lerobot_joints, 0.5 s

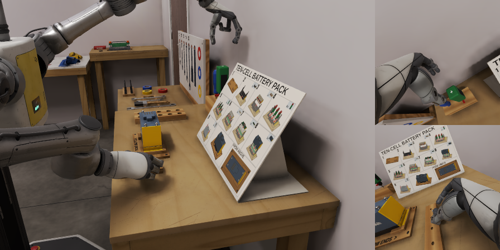R joints -9 93 -11 140 -164 28 -42, 456 -279 39, 36 75 -56, 90 -43 0, 5, tips 17 36 122, 19 66 124, 7 47 80, -11 44 72. L joints 114 42 -95 50 -81 68 -148, 802 107 327, 1 3 -100, -100 -1 -1, 69, tips 12 -8 134, 26 -93 135, 7 -94 135, -11 -44 71. Torso joints 640. Base. Camera 419 -1038 448, 18 91 -36, 98 -21 -2
{"right_j1.pos": -8.9, "right_j2.pos": 92.6, "right_j3.pos": -11.0, "right_j4.pos": 140.3, "right_j5.pos": -164.1, "right_j6.pos": 28.0, "right_j7.pos": -42.1, "right_grip.pos": 5, "right_thumb_x.pos": 17.2, "right_thumb_y.pos": 35.6, "right_thumb_z.pos": 122.4, "right_index_x.pos": 18.6, "right_index_y.pos": 66.0, "right_index_z.pos": 123.5, "right_middle_x.pos": 7.2, "right_middle_y.pos": 47.3, "right_middle_z.pos": 79.7, "right_ring_x.pos": -10.7, "right_ring_y.pos": 43.6, "right_ring_z.pos": 71.6, "left_j1.pos": 114.2, "left_j2.pos": 41.8, "left_j3.pos": -95.5, "left_j4.pos": 49.8, "left_j5.pos": -81.1, "left_j6.pos": 67.6, "left_j7.pos": -147.7, "left_grip.pos": 67, "left_thumb_x.pos": 11.6, "left_thumb_y.pos": -8.0, "left_thumb_z.pos": 134.1, "left_index_x.pos": 26.0, "left_index_y.pos": -93.5, "left_index_z.pos": 135.3, "left_middle_x.pos": 7.2, "left_middle_y.pos": -93.7, "left_middle_z.pos": 135.0, "left_ring_x.pos": -10.6, "left_ring_y.pos": -43.6, "left_ring_z.pos": 70.9, "t1.pos": 639.6, "forward.pos": 0.0, "left.pos": 0.0, "turn_left.pos": 0.0}

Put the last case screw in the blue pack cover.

{"right_j1.pos": -6.8, "right_j2.pos": 87.0, "right_j3.pos": -13.2, "right_j4.pos": 138.7, "right_j5.pos": -161.0, "right_j6.pos": 29.5, "right_j7.pos": -49.7, "right_grip.pos": 5, "right_thumb_x.pos": 17.5, "right_thumb_y.pos": 35.5, "right_thumb_z.pos": 122.4, "right_index_x.pos": 18.6, "right_index_y.pos": 66.1, "right_index_z.pos": 123.9, "right_middle_x.pos": 7.1, "right_middle_y.pos": 47.4, "right_middle_z.pos": 79.9, "right_ring_x.pos": -10.7, "right_ring_y.pos": 43.7, "right_ring_z.pos": 71.0, "left_j1.pos": 114.3, "left_j2.pos": 41.8, "left_j3.pos": -95.5, "left_j4.pos": 49.6, "left_j5.pos": -81.1, "left_j6.pos": 67.7, "left_j7.pos": -147.8, "left_grip.pos": 67, "left_thumb_x.pos": 11.6, "left_thumb_y.pos": -7.3, "left_thumb_z.pos": 134.1, "left_index_x.pos": 26.0, "left_index_y.pos": -93.6, "left_index_z.pos": 135.3, "left_middle_x.pos": 7.2, "left_middle_y.pos": -93.7, "left_middle_z.pos": 134.9, "left_ring_x.pos": -10.6, "left_ring_y.pos": -43.8, "left_ring_z.pos": 70.8, "t1.pos": 638.5, "forward.pos": -0.2, "left.pos": 0.0, "turn_left.pos": 0.0}
